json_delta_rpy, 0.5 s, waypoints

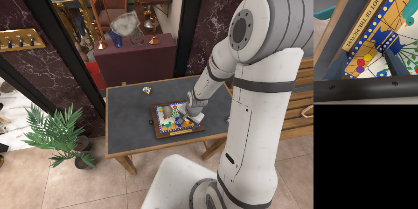R 367 186 43, 1 0 -100, 23 97 0, 71. Base. Head 26 57. Camera -13 181 739, 49 24 -84, 44 -90 0

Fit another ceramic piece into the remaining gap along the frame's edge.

{"arm": {"position": {"x": 0.5, "y": -0.8, "z": 11.9}, "grip": 0.49}, "base": {"forward": 0.1, "left": 0.0, "turn_left": 0.0}, "head": {"pan": -0.2, "tilt": 0.0}}
